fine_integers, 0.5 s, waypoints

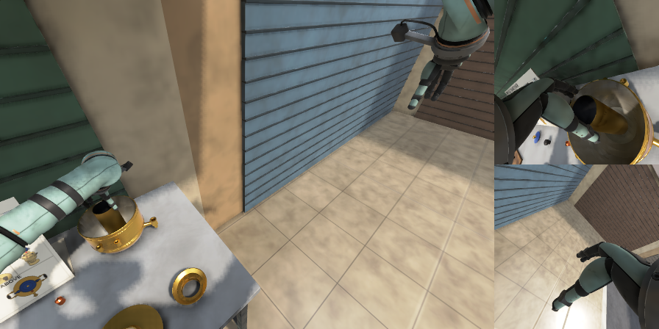R 520 -441 534, 1 0 -100, 50 -87 1, 81, tips 13 -10 103, 18 89 104, 3 90 105. L 582 401 194, -1 0 -100, -25 -97 0, 80, tips 13 7 104, 20 -85 105, 5 -86 105. Base. Camera 132 -10 693, 77 -9 -63, -10 -99 1
51989,-44065,53391,30302,8129,103,8060,1262,-1035,10330,1783,8899,10428,340,8963,10528,58246,40144,19429,-31156,3969,109,7965,1264,683,10432,2025,-8507,10517,531,-8579,10510,0,0,0

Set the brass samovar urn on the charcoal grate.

51984,-44046,53410,30295,8127,113,8060,1258,-1031,10331,1784,8896,10429,337,8961,10529,58297,40168,16446,-31146,3983,72,7956,1265,695,10483,2021,-8526,10512,547,-8521,10592,4,-6,-2
